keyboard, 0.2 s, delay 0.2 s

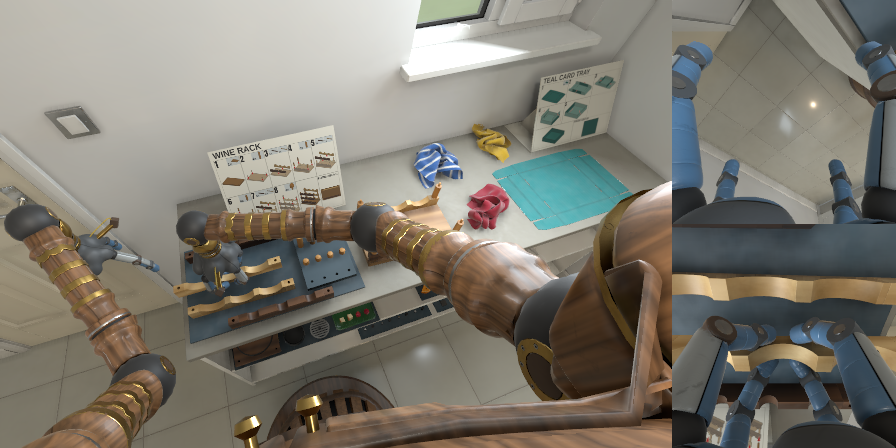R -325 878 388, 0 100 1, -90 0 44, 32, tips 0 -26 177, 25 -1 177, -2 25 177, -25 1 178. L -636 817 357, 0 100 0, 95 0 30, 195, tips 0 110 179, 110 0 179, 0 -110 179, -110 0 179. Base. Head -18 56. Camera 941, 0 83 56, 100 0 0

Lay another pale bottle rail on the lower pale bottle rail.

R> d40 r15 w20 x16 middle 0 -1 0 ring 1 -1 -1
